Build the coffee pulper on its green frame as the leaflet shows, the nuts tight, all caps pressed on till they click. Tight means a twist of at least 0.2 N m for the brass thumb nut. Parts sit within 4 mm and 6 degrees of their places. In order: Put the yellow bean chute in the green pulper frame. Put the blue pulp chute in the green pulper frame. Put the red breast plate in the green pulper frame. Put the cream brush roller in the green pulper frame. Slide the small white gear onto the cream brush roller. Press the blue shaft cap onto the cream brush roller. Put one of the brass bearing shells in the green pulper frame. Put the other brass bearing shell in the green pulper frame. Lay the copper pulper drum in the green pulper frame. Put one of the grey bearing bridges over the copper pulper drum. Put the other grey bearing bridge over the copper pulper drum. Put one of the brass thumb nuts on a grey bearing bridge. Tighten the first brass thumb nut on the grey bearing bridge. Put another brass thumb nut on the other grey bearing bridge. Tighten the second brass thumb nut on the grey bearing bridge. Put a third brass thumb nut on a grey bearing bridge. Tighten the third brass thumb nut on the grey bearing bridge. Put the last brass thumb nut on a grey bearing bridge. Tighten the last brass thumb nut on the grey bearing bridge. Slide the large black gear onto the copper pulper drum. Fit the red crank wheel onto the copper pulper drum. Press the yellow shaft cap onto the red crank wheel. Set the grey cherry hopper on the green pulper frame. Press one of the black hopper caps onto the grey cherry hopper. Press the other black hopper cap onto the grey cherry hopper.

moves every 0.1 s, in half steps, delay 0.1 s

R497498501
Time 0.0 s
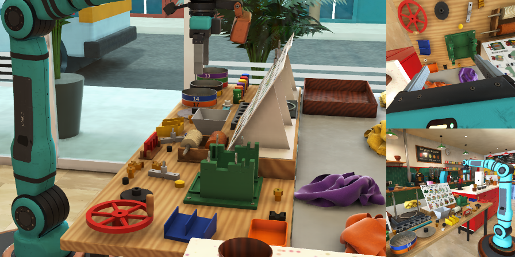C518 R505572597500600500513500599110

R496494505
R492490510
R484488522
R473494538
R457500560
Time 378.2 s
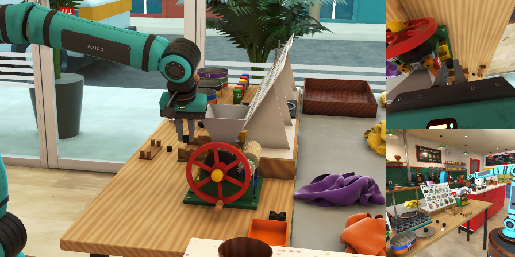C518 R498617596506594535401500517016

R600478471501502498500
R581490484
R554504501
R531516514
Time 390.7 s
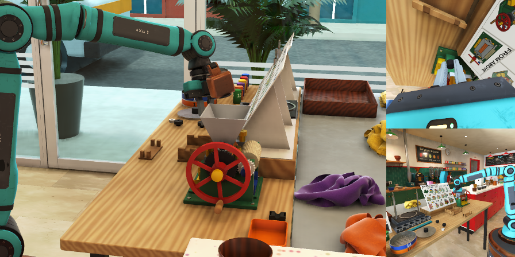C518 R513624650512594467594499533017

R550462424497566501500
R544468428497548501500
R539478431499530502500
R524490445500520500500
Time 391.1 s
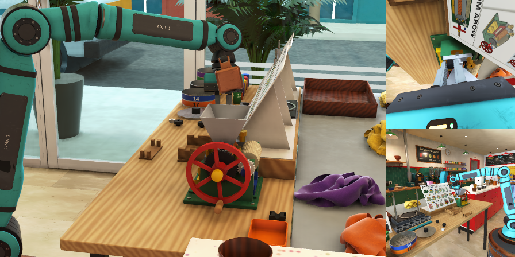C518 R523617635496593464600500490017

R509504459500516500500
R501506477
R499502491498504499500
R499498497
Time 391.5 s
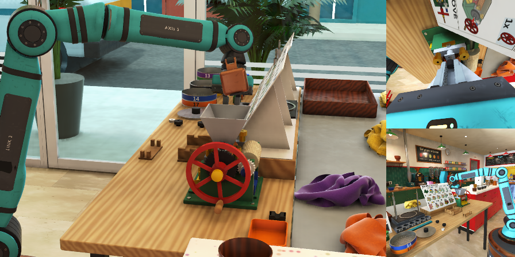C518 R525617628493593465598500482017

hold
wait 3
R497498497
hold
hold
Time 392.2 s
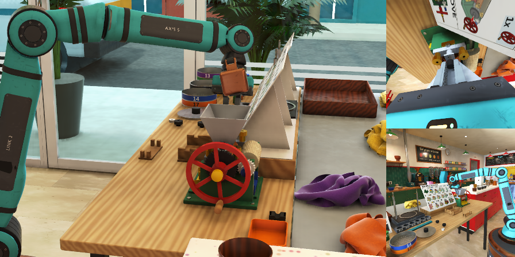C518 R526617628493593464598500481017

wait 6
R498500493
R499502491498500499500
R499506491
R497508495
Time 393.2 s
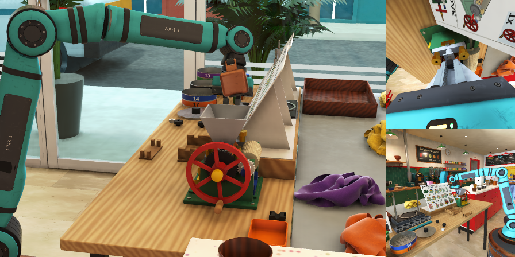C518 R526618627493593464598500481017

R497512497
R496510499
R499510497
hold
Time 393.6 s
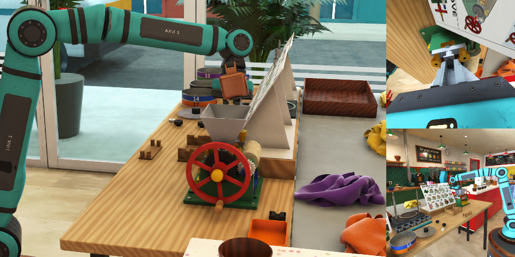C518 R525620627493593463598500481017

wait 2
R499504497
R497510497
R497516495
R497516495
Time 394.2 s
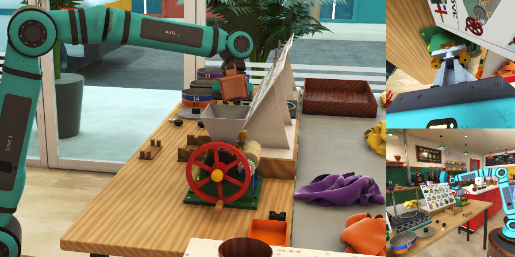C518 R525621627493593463598500481017

R497516495
R497516495
hold
hold
hold
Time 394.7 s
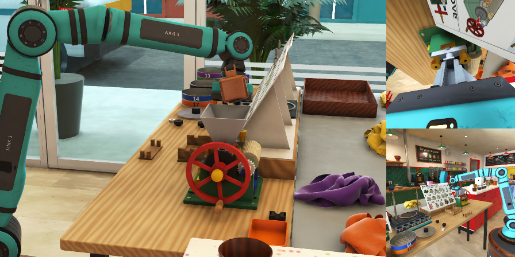C518 R526622627494593463598499481017

R497510495
R497504497
R497498497
R498492499
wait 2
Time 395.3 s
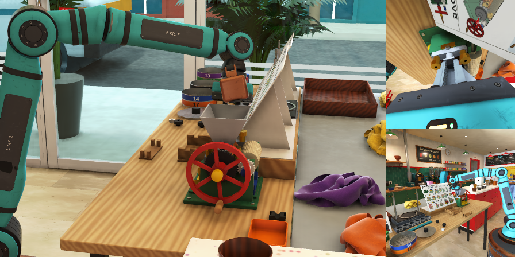C518 R526622627493593463598500481017

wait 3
R499494497500500500510
R499496497500500500505
hold
hold
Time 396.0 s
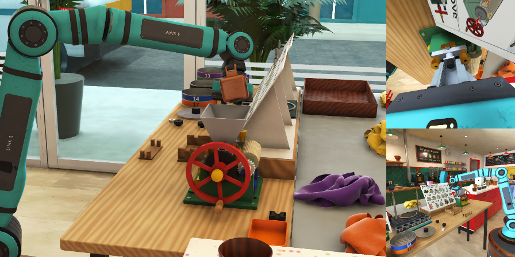C518 R525621627493593463598500481022

hold
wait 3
R499482510
R502462526
R506442540
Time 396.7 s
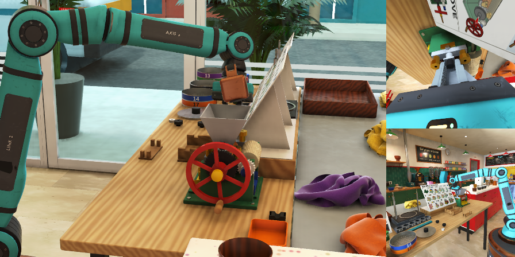C518 R526620628493593463598500481022

R506434546
R501434542
R491436533500500500514
R469432519
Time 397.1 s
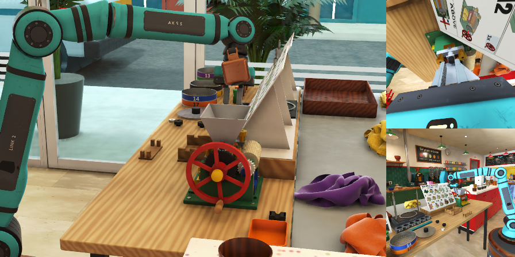C518 R527610635493593463598500481022

R444428505500500500540
R423424492502500501537
R411426482502500501523
R407432476
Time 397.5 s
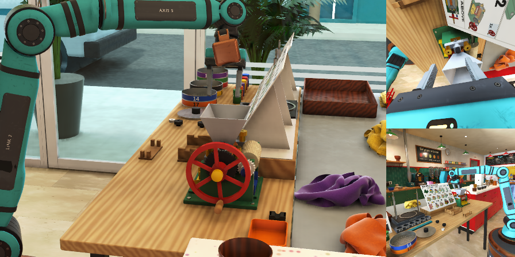C518 R519598638493593463598500481073

R407438474
R419450476
R439460480
R464478488
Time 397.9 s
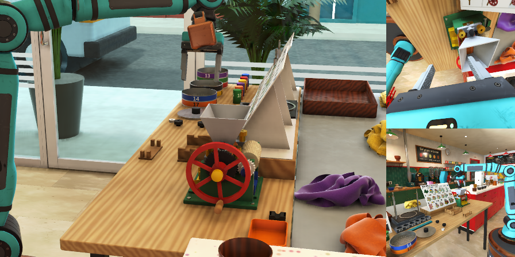C518 R503587633493593464598500481080

hold
R496496499
hold
hold
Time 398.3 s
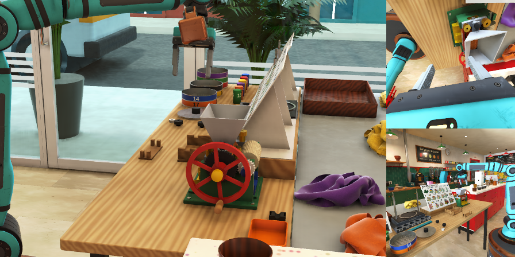C518 R498584632493593464598500481080

hold
hold
hold
hold
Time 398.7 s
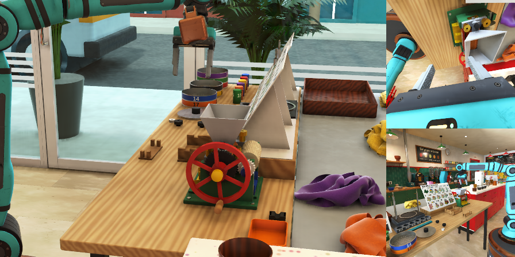C518 R498584632493593464598500481080

hold
hold
hold
hold
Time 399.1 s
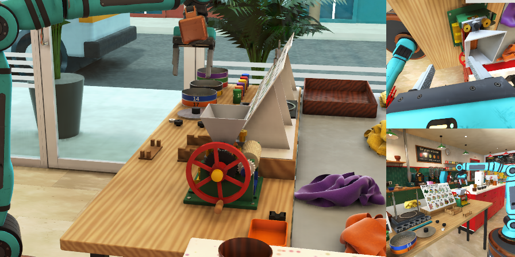C518 R498584632493593464598500481080

done
